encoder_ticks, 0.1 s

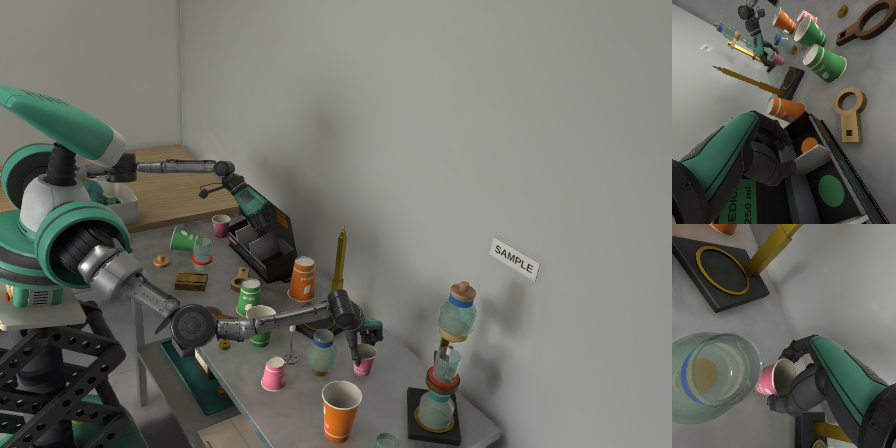R joints 56 47 -9 53 62 -68 -59, 639 -546 807, 13 -22 -97, 86 51 0, 51, tips 16 12 125, 24 78 125, 6 79 125, -10 41 63, -21 40 57. L joints 87 32 -71 77 95 -54 -60, 652 31 880, 39 -8 -92, -1 100 -9, 22, tips 15 -28 124, 24 -65 125, 6 -66 125, -10 -40 65, -22 -39 60. Torso joints 174. Base. Camera -205 -1459 1795, 55 70 -45, 81 -57 10
2687,2585,1950,2656,2749,1278,1378,51,16,12,125,24,78,125,6,79,125,-10,41,63,-21,40,57,3036,2408,1239,2925,3130,1438,1366,22,15,-28,124,24,-65,125,6,-66,125,-10,-40,65,-22,-39,60,174,0,0,2048

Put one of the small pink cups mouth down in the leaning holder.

2724,2602,1946,2689,2745,1220,1425,37,15,14,125,24,78,125,6,77,125,-10,41,63,-21,40,56,3052,2442,1260,2964,3180,1444,1357,51,15,-11,124,24,-81,125,6,-82,125,-10,-40,66,-21,-39,60,174,0,0,2048
